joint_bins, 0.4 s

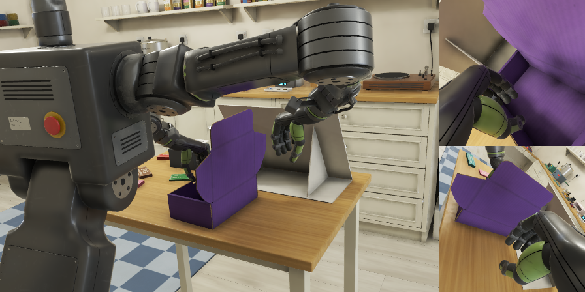R joints 57 112 -76 121 143 -44 -76, 303 -364 1021, 13 17 -98, 54 82 22, 26, tips 15 26 124, 21 67 126, 3 67 125, -12 68 121, -28 70 110. L joints 29 9 -55 113 12 -81 29, 404 -77 906, 7 -8 -99, -82 57 -10, 29, tips 15 -25 124, 21 -68 125, 4 -69 125, -13 -69 122, -27 -71 109. Torso joints 474. Base. Camera -605 -605 1335, 87 40 -29, 39 -92 -8

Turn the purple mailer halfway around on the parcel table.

128 128 128 128 128 128 128 69 128 128 128 128 128 128 128 128 128 128 128 128 128 128 128 157 144 139 90 205 171 57 77 128 128 128 128 128 128 128 128 128 128 128 128 128 128 128 128 128 128 128
